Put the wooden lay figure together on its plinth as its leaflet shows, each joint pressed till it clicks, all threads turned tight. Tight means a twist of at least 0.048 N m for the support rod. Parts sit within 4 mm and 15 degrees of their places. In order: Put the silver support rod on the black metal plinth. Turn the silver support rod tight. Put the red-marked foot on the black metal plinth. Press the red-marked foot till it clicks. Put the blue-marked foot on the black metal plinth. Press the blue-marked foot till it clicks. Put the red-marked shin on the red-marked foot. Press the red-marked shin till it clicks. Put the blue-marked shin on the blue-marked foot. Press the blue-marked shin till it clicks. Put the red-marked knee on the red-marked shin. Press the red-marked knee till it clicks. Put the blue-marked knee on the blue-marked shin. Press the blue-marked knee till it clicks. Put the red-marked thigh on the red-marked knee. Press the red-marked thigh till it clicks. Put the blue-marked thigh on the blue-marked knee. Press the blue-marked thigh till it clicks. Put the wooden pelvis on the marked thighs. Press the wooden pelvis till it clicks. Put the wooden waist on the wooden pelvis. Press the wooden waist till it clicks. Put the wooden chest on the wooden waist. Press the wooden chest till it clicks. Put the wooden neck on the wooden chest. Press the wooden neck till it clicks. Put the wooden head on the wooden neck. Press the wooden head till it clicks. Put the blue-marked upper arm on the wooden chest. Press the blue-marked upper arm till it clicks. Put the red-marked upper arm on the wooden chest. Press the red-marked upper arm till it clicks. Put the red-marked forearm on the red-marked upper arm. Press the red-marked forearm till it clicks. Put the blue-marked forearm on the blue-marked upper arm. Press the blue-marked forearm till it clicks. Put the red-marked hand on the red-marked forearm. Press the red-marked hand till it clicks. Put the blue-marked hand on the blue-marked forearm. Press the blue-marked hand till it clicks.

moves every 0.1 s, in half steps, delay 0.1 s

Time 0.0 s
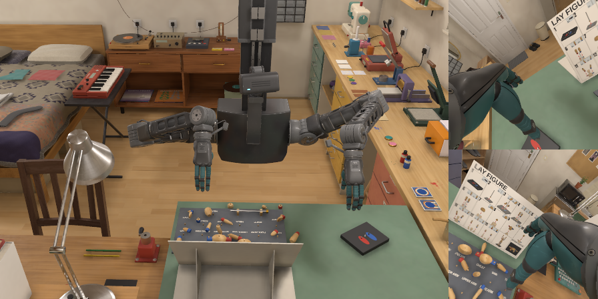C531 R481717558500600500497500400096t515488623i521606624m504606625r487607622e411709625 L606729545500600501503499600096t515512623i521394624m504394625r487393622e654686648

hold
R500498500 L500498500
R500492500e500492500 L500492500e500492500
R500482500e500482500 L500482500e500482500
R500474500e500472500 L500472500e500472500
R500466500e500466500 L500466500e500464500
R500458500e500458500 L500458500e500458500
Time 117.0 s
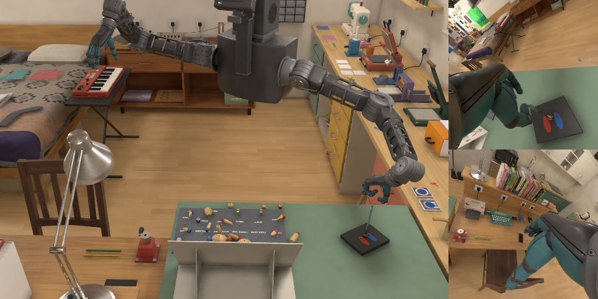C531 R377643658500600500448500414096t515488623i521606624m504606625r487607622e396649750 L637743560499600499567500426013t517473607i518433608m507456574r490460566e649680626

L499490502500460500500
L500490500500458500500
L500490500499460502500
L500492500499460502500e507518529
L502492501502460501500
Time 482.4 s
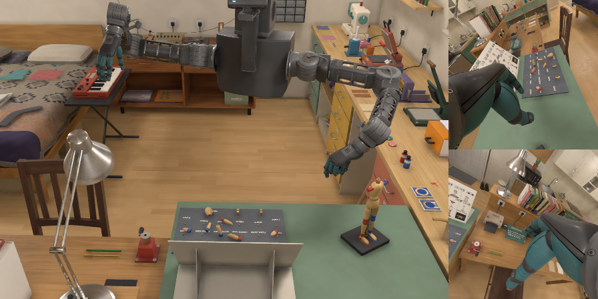C531 R394643627500600500471500404096t515488623i521606624m504606625r487607622e389648722 L594723573493598517595501531030t515484625i514422626m506457574r490460566e661662647

L390542527498500499500
L388544526
L388546526495502497500e472520455
L389546529488502496500e469522456
L390544527481504492500e464524453
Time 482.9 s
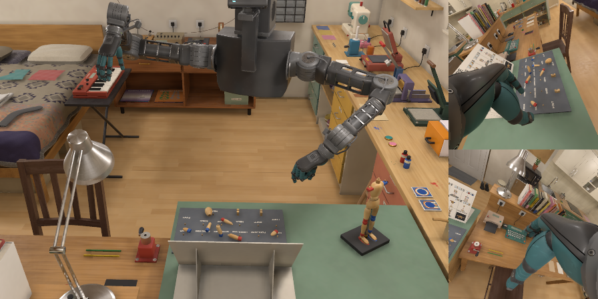C531 R393643627500600500471500404096t515488623i521606624m504606625r487607622e389648722 L566734581495599515595500530030t515484625i514422626m506457574r490460566e655667637

L388548530479504489500
L389546529475504487500
L389548529475504487500
L391550530473506487500
L389550529473506487500
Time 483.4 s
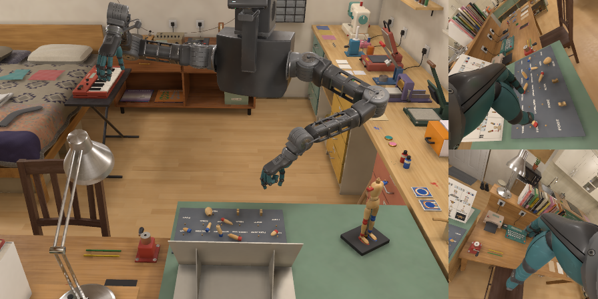C531 R394643627500600500471500404096t515488623i521606624m504606625r487607622e389648722 L539746587505600496596496527030t515484625i514422626m506457574r490460566e640677623

L391552530471506487500
L392552528471506487500e394556456
L393556531473508487500
L393556529473508487500
L393558529473508487500
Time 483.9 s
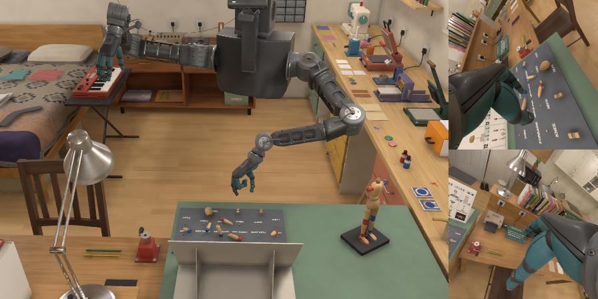C531 R394643627500600500471500404096t515488623i521606624m504606625r487607622e389648722 L512760594515595472597491522030t515484625i514422626m506457574r490460566e613692613

L396558528473508487500
L399560527473508487500e377548509
L406560527474508488500e382540516
L418556522476508489500e396534524
L436552518480508491500e415530527
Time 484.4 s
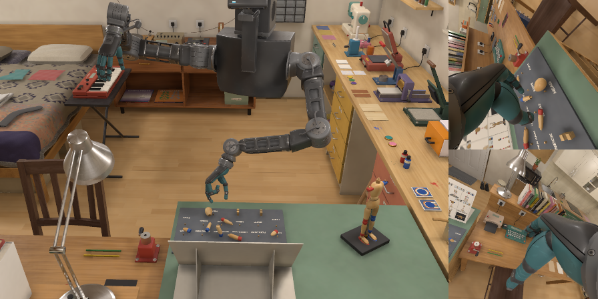C531 R393643627500600500471500404096t515488623i521606624m504606625r487607622e389648722 L486774600522584450597485518030t515484625i514422626m506457574r490460566e583704616

L457542513485506494500
L474528506490504497500
L489514503
hold
hold
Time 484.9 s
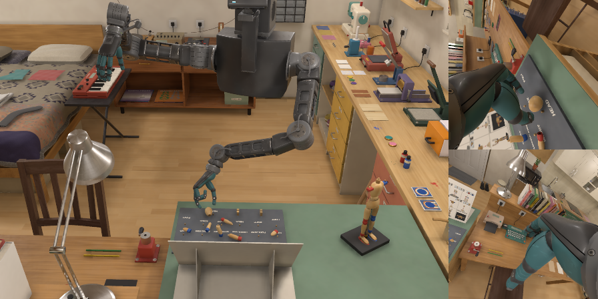C531 R393643627500600500471500404096t515488623i521606624m504606625r487607622e389648722 L478781603523578442597483516030t515484625i514422626m506457574r490460566e574707620

hold
hold
L501504498
L502508496
L504512497
L503512499
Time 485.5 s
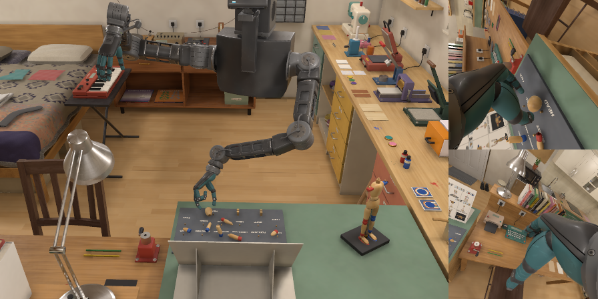C531 R393643627500600500471500404096t515488623i521606624m504606625r487607622e389648722 L478782602523578442597483516030t515484625i514422626m506457574r490460566e575708620

L504512497501502498500
L504512497
L504512497
L504512500
L504512497
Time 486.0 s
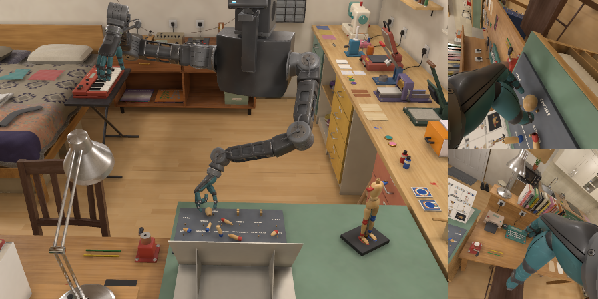C531 R393643627500600500471500404096t515488623i521606624m504606625r487607622e389648722 L479785602523578442597483515030t515484625i514422626m506457574r490460566e575709621

L504512497
L504512497498502499500
L503510499
L501510498
L500508500
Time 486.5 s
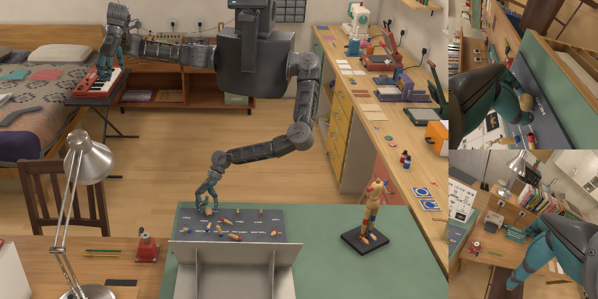C531 R394643627500600500471500404096t515488623i521606624m504606625r487607622e389648722 L480788601523577441597482514030t515484625i514422626m506457574r490460566e575710621

L500506500
L500500500i501500500
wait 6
Lt500496500i500504500
Lt500495500i500505500
Lt500495500i500505500
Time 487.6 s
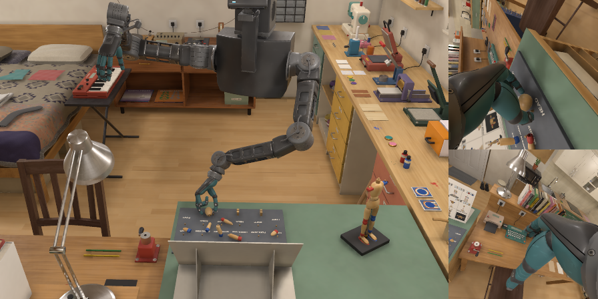C531 R393643627500600500471500404096t515488623i521606624m504606625r487607622e389648722 L480789601523578441597482514025t515481625i515425625m506457574r490460566e575710622

Lt500495500i500505500
Lt500496500i500505500
Lt500496500i500505500
Lt500495500i500505500
Lt500495500i500505500
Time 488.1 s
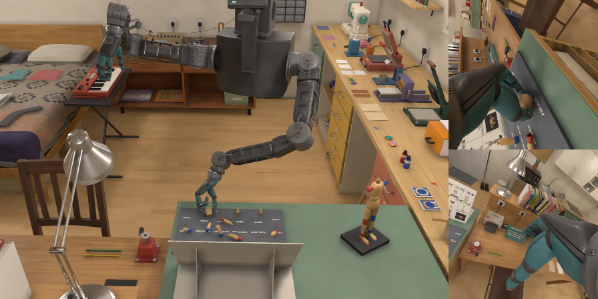C531 R393643627500600500471500404096t515488623i521606624m504606625r487607622e389648722 L480789601523578441597482514017t515476625i515431626m506457574r490460566e575710622

Lt500499500i500502500
Lt501495498i501506498m500500499r500500499
Lt501493498i501508498m500500497r500500497
L500496500t501491498i501509498
L500490500m500500497r500500497
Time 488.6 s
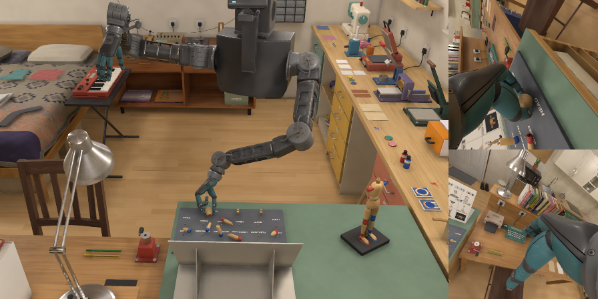C531 R393643627500600500471500404096t515488623i521606624m504606625r487607622e389648722 L480788601523578441597482514015t515475624i515433625m507457572r490460564e575710622

L501478498m500500497r500500497
L501466498m500500497
L500462500m500500497r500500497
L500466500
L500478500m500500497r500499498
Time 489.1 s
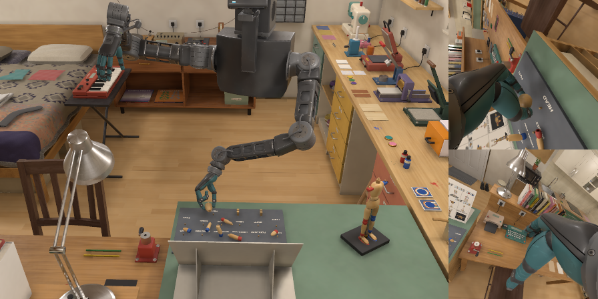C531 R393643627500600500472500404096t515488623i521606624m504606625r487607622e389648722 L480781601522578441597482514015t515475624i515433625m507457567r490459560e577707619

hold
hold
Lt500492498m500499499r499499498
hold
L504496500502498501500
L516484495506496501500
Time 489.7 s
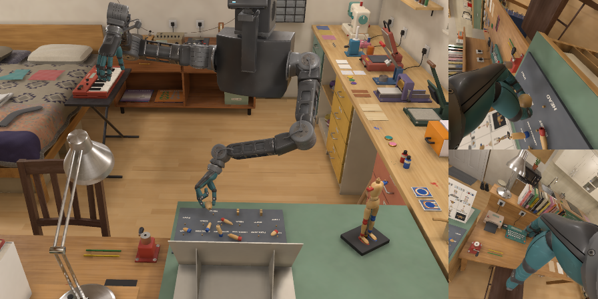C531 R393643627500600500471500404096t515488623i521606624m504606625r487607622e389648722 L480780601523578441597482514015t515475624i515433625m507456565r489458557e577707619

L536468488512492504500
L561452480518486505500e566472474
L581444476521482507500e588466475
L593440471523480508500e602462480
L599442469525480509500e610460489
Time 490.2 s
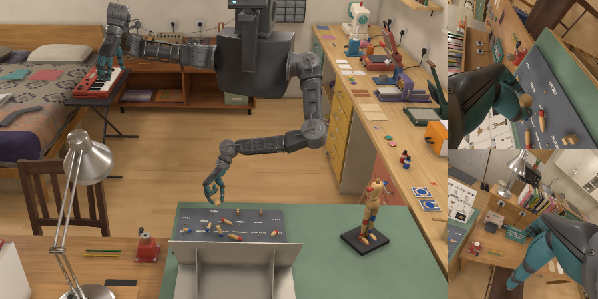C531 R393642627500600500471500404096t515488623i521606624m504606625r487607622e389648722 L493770597525585454596484522015t515475624i515433625m507456565r489458557e595700614

L601442468527480510500e611458496
L604444468526480512500e611454505
L605446470524480511500
L603446469523482512500
L603448469525482513500
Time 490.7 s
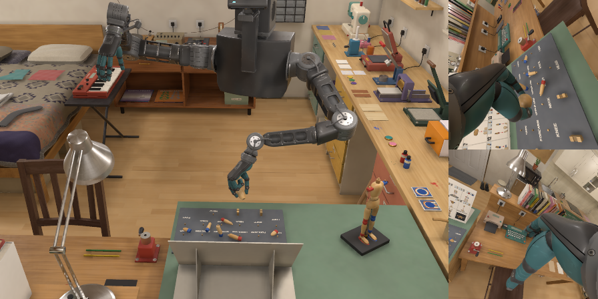C531 R393643627500600500471500404096t515488623i521606624m504606625r487607622e389649722 L519756591522595478593487535015t515475624i515433625m507456565r489458557e623689616

L606450468525480513500
L606450468523480512500
L606450468522482514500
L606450468523482517500
L607452469523482517500
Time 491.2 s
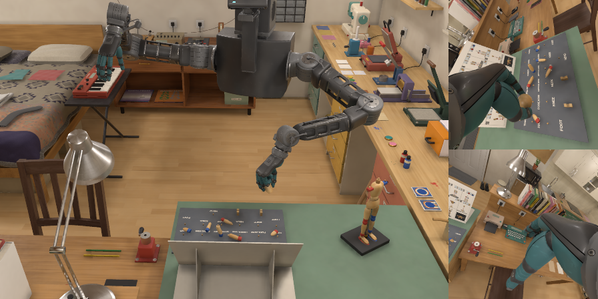C531 R393643627500600500471500404096t515488623i521606624m504606625r487607622e389649722 L545743584511599500587490548015t515475624i515433625m507456565r489458557e646676628

L607454471521482516500
L607454471521482516500
L607454471522482519500
L609454470522482519500
L608454472519484519500
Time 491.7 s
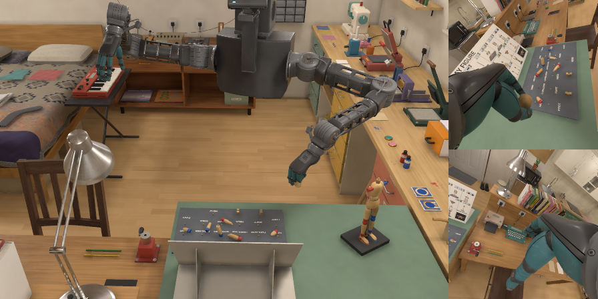C531 R393643627500600500471500404096t515488623i521606624m504606625r487607622e389649722 L571731576495598519580493560015t515475624i515433625m507456565r489458557e659666643

L608456472519484519500
L608456472519484519500
L608456472518484521500
L608458472518484521500
L608460472518482521500
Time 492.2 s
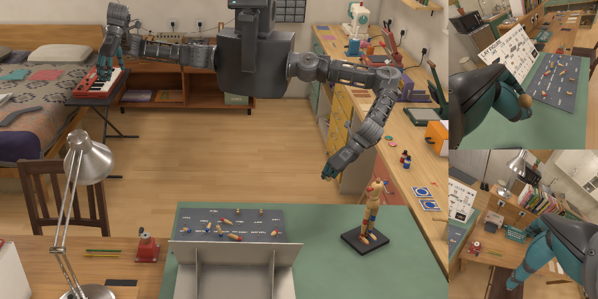C531 R393643627500600500471500404096t515488623i521606624m504606625r487607622e389649722 L598719570474591532572496570015t515475624i515433625m507456565r489458557e663660651

L608460472517484523500
L610464473515484522500
L606466473514486521500
L597472475514486521500
L585480478511488517500
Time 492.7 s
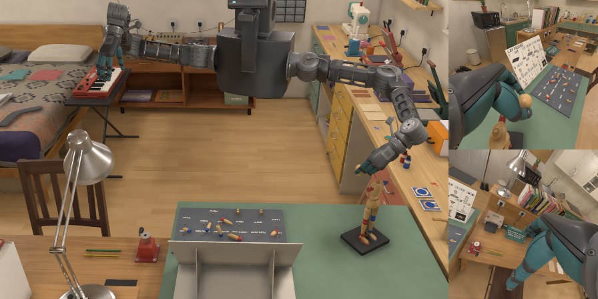C531 R393643627500600500471500404096t515488623i521606624m504606625r487607622e389649722 L625709563453580538562499579015t515475624i515433625m507456565r489458557e663661649

L570488483509490514500
L547496489506494510500
L528500495503496506500e494502485
Le497496496
hold
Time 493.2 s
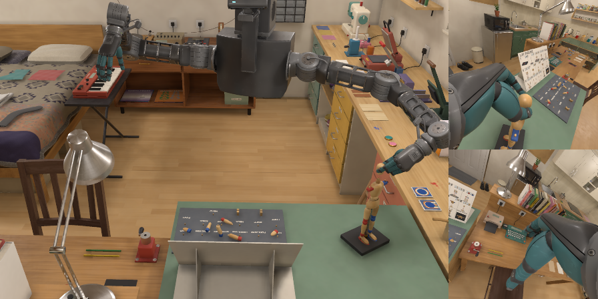C531 R393642627500600500472500404096t515488623i521606624m504606625r487607622e389648722 L638707559443572539556500583015t515475624i515433625m507456565r489458557e660663645

L500502500
hold
hold
L500504500
L500510500502500501500
L500512500
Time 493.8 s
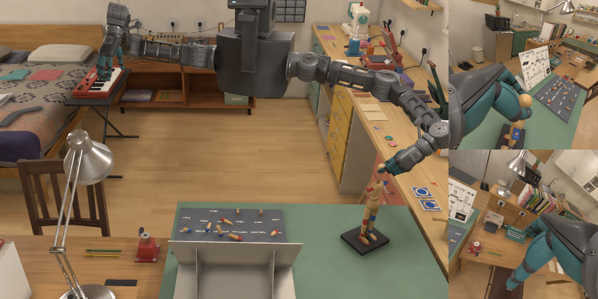C531 R394643627500600500471500404096t515488623i521606624m504606625r487607622e389648722 L638708559443572539556500583015t515475624i515433625m507456565r489458557e660663645

L498512499
L498510499499500502500
L500510500
L500510500
L500512500
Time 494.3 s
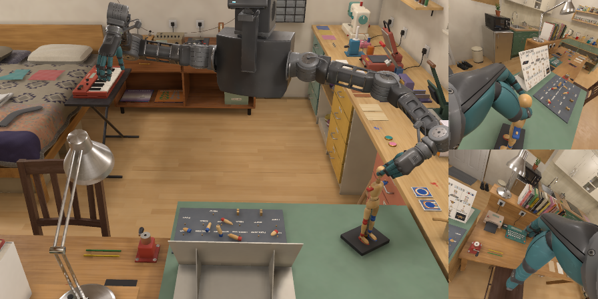C531 R393643627500600500471500404096t515488623i521606624m504606625r487607622e389648722 L638710559442571539556500583015t515475624i515433625m507456565r489458557e660664644

L500512500
L500510500
L500506500
hold
hold
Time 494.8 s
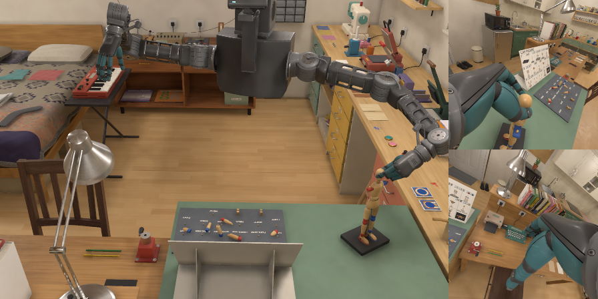C531 R393643627500600500471500404096t515488623i521606624m504606625r487607622e389648722 L637713559442571539556500583015t515474624i515433625m507456565r489458557e659665644

Lt501494499i501507498
Lt500498500i500503500
Lt500501500i500499500
Lt500503500i500497500
Lt500505500i500495500
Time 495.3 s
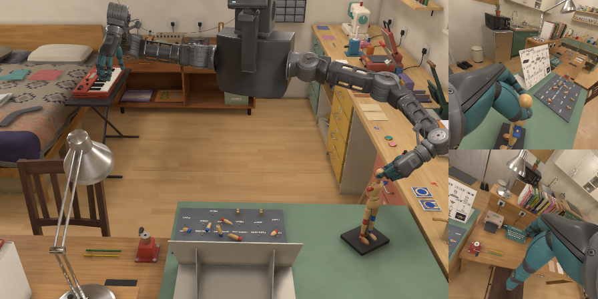C531 R393643627500600500471500404096t515488623i521606624m504606625r487607622e389648722 L637713559442571539556500583018t515476624i515431626m507456565r489458557e659665644

Lt500506500i500493500m500501504r500501504
Lt500503500i500495500m500500506r500501505
Li500498500m500501507r500501505
Lm499500505r501501505
L504496497m499500504r501501504
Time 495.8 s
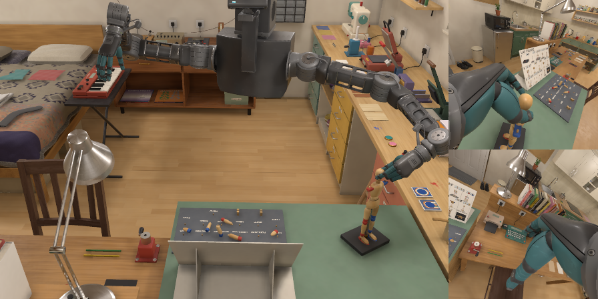C531 R393643627500600500471500404096t515488623i521606624m504606625r487607622e389648722 L638713559442571539556500583024t515481624i515426626m507457572r490459563e660665644

L507490495
L511482492499504497500r500500502
L512476491497508494500
L511476492492514489500
L506478497487520486500
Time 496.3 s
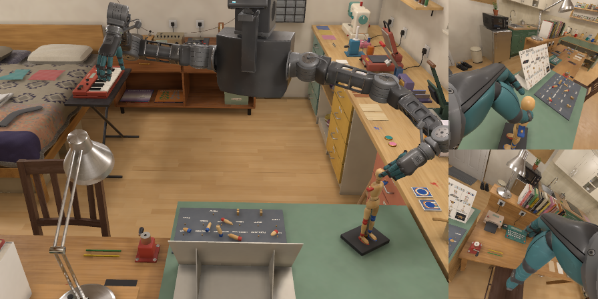C531 R393643627500600500471500404096t515488623i521606624m504606625r487607622e389648722 L640709557447574540560500580024t515481624i515426626m506457574r490460566e658665641

L501482503484526483500
L500484504481528481500
L501484507480528482500
L502484508479528484500
L501484510479528484500
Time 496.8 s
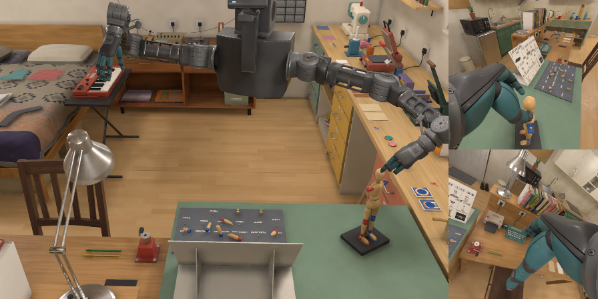C531 R394643627500600500472500404096t515488623i521606624m504606625r487607622e389648722 L641705559468587537577502563024t515481624i515426626m506457574r490460566e657663640

L501486510478528486500
L503490511478528486500
L505492512477528488500
L505496512476528489500
L505502512478526490500
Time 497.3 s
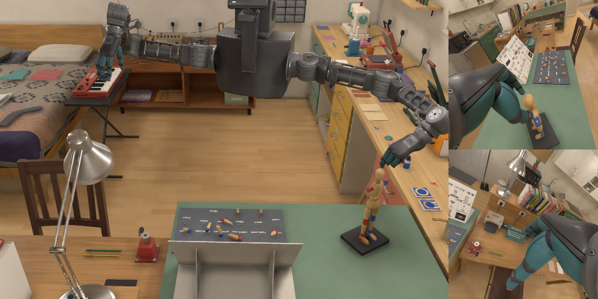C531 R394643627500600500472500404096t515488623i521606624m504606625r487607622e389648722 L643703561486596524591502542024t515481624i515426626m506457574r490460566e660661644

L502506508483520493500
L500506504488514496500
hold
hold
L500500500500500500500
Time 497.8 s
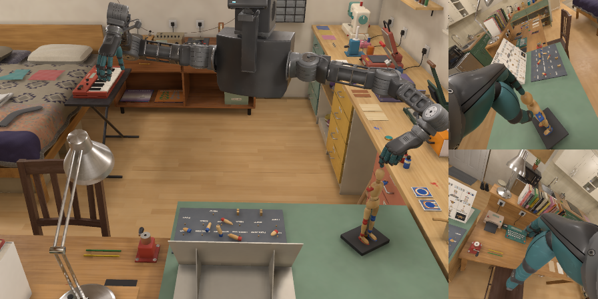C531 R393643627500600500471500404096t515488623i521606624m504606625r487607622e389648722 L644704562492598516595503532024t515481624i515426626m506457574r490460566e661660646

hold
hold
L500504500500502500500
L498508499
L498510499
L500508500
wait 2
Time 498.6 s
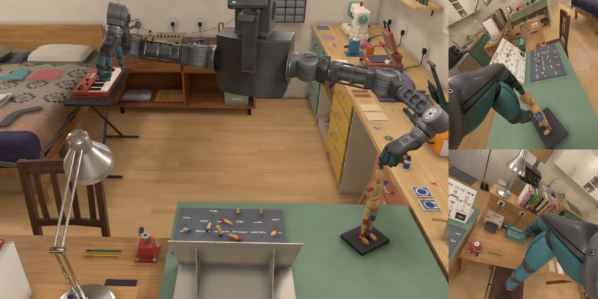C531 R394643627500600500471500404096t515488623i521606624m504606625r487607622e389648722 L644706562492598516595503531024t515481624i515426626m506457574r490460566e661661646

hold
L500504500
L500508500
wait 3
L499510502
L501514503
hold
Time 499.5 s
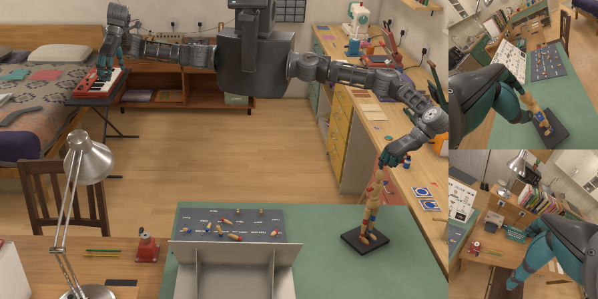C531 R394643627500600500471500404096t515488623i521606624m504606625r487607622e389648722 L643706561491598515595504531024t515481624i515426625m506457574r490460566e661661646

L500514504
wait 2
Li499500500
hold
L500518504
L502520505
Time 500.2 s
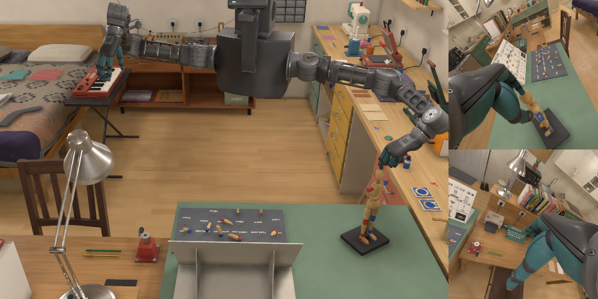C531 R394643627500600500471500404096t515488623i521606624m504606625r487607622e389648722 L643706561491598515595504531024t515481624i515426625m506457574r490460566e661661646

hold
hold
Li500501500
hold
L500516504t500496500i500505500
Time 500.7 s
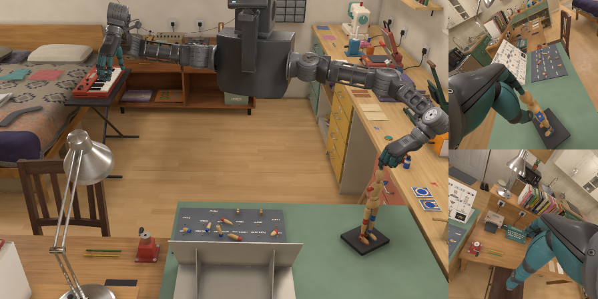C531 R394643627500600500471500404096t515488623i521606624m504606625r487607622e389648722 L643706561490598515595505531024t515481624i515426625m506456574r490460566e661661646

L500510504i500504500
L497502505502502496500i500503501
L490492510500504496500t500498500i500502500
L477486517498508495500t501494499i501506499m500500497r500500497
L455490528497512494500t501493499i501507499
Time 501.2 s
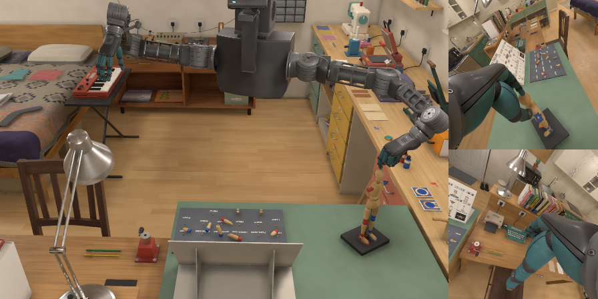C531 R394643627500600500471500404096t515488623i521606624m504606625r487607622e389649722 L641705563493599515596503528018t515476624i515429625m506457573r490460566e662660648

L434500535494518494500t500494499m501500497r500500497
L411516534492522493500t499501500i499499500m500500502r500500502
L399524527492526493500t499505501i499496501
L392532523492528493500
L390536518489528494500m500500502
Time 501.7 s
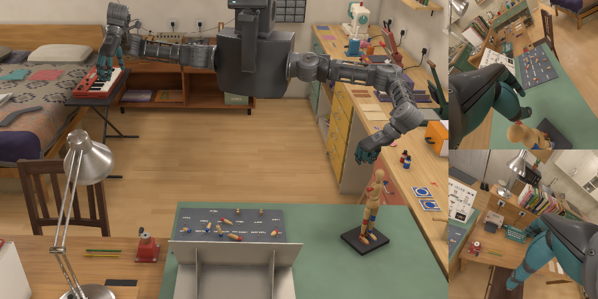C531 R393642627500600500471500404096t515488623i521606624m504606625r487607622e389648722 L620709571501600509600498509016t515475624i515430625m506457573r490460566e664658651

L389540513488528496500
L391542509488528496500t500501500
L390544506488528496500e479518455
L391544505488528496500
L392544503488528496500
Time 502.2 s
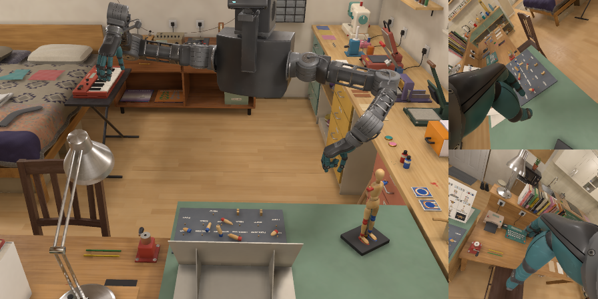C531 R394643627500600500471500404096t515488623i521606624m504606625r487607622e389648722 L592719573506600498599493484018t515476624i515429626m506457574r490460566e659663642

L393548504488528496500
L394548502488528498500
L393548501488530498500
L394550499488530501500
L394550499488528501500e439530444
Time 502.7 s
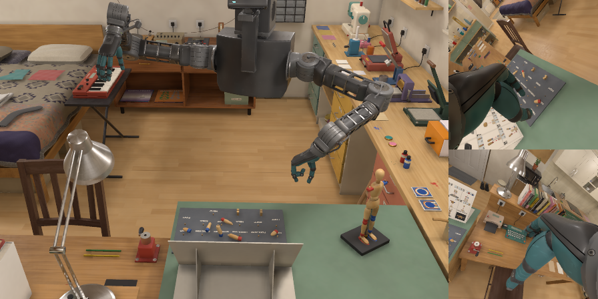C531 R393643627500600500471500404096t515488623i521606624m504606625r487607622e389648722 L565732573507599486591488461018t515476624i515429626m506457574r490460566e647672628

L396550498487528500500
L395550496487530500500
L397552497487530502500
L397552497487528502500
L397554497487528502500
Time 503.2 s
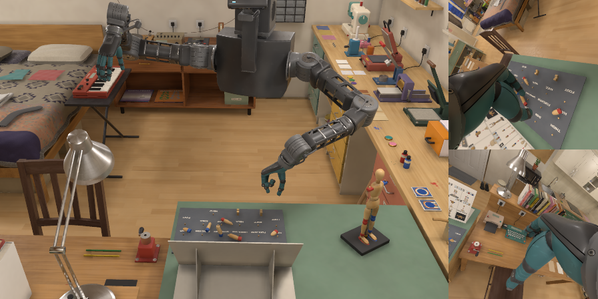C531 R394643627500600500471500404096t515488623i521606624m504606625r487607622e389648722 L539744572501597475579484440018t515476624i515429626m506457574r490460566e628680616

L398554495487528502500e412530466
L399556493489526503500e409526471
L400554491492522502500
L399556493495514502500
L401556494495508502500
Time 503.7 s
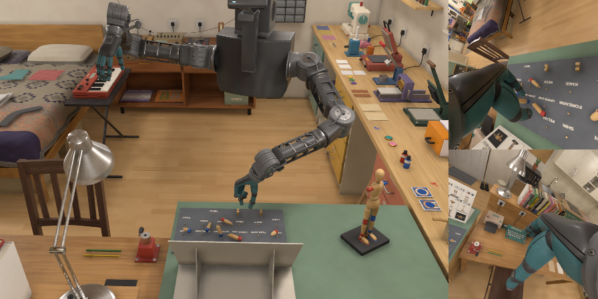C531 R393643627500600500471500404096t515488623i521606624m504606625r487607622e389648722 L513759570493595468565480427018t515476624i515429626m506457574r490460566e604688609

L405556492
L411556493
L421552494500500500500
L437546495
L457536495
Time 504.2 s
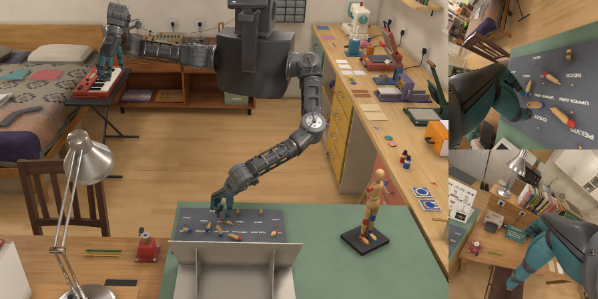C531 R393643627500600500471500404096t515488623i521606624m504606625r487607622e389648722 L491772569493594467564479426018t515476624i515429626m506457574r490460566e578695611

L476526498
hold
L498504499
hold
hold
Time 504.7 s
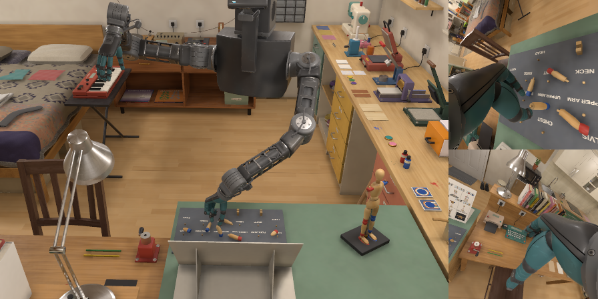C531 R394643627500600500472500404096t515488623i521606624m504606625r487607622e389648722 L488775568493594467564479426018t515476624i515429626m506457574r490460566e573696613

hold
L501502498
L502506496
L504510497
L504510497502500501500
L505510498
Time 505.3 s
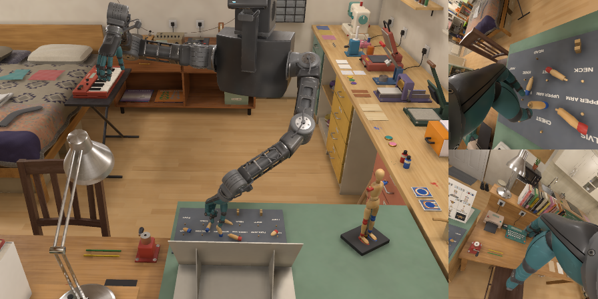C531 R394643627500600500471500404096t515488623i521606624m504606625r487607622e389648722 L489777568492594467564479426018t515476624i515429626m506457574r490460566e573697613

L504510497
L505512498501502498500
L504510497
L506510497
L506512497
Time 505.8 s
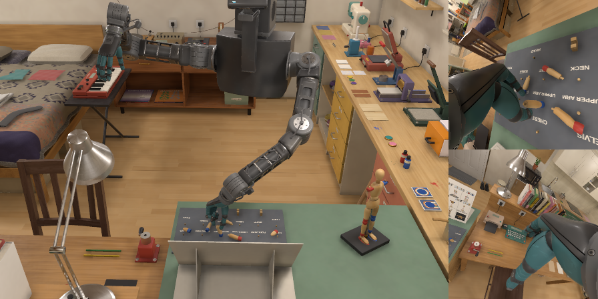C531 R393643627500600500471500404096t515488623i521606624m504606625r487607622e389648722 L490780567493594468564480426018t515476624i515429626m506457574r490460566e571697614

L506512497502500501500
L503510499
hold
L500502500
hold
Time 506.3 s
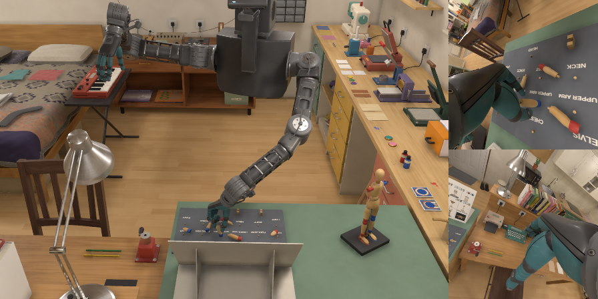C531 R393643627500600500471500404096t515488623i521606624m504606625r487607622e389648722 L491782567492595469564481425018t515476624i515429626m506457574r490460566e570698615

hold
Lt500496500i500504500
Lt500495500i500506500
hold
Lt500496500i500506500
Lt500496500i500506500
Lt500496500i500506500
